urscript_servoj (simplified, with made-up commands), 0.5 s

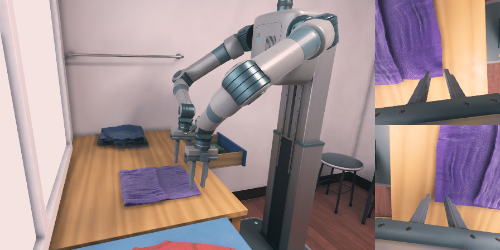R joints 52 32 -98 106 44 -74 -6, 465 -133 803, 9 -1 -100, 100 0 9, 40. L joints 70 24 -124 105 50 -58 10, 467 114 803, 9 -1 -100, -100 0 -9, 40. Torso joints 895. Base. Camera 800 985 1335, -30 -91 -28, -95 30 3
right: servoj([0.9135, 0.5661, -1.7121, 1.8518, 0.7740, -1.2854, -0.1100])
right: rq_move(175)
left: servoj([1.2296, 0.4260, -2.1630, 1.8345, 0.8774, -1.0068, 0.1713])
left: rq_move(175)
set_torso([0.895])
set_base([0.000, 0.000, 0.0000])

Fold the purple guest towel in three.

right: servoj([0.9133, 0.5659, -1.7107, 1.8477, 0.7801, -1.2814, -0.1148])
left: servoj([1.2265, 0.4281, -2.1632, 1.8331, 0.8773, -1.0028, 0.1689])
set_base([0.000, 0.000, 0.0005])
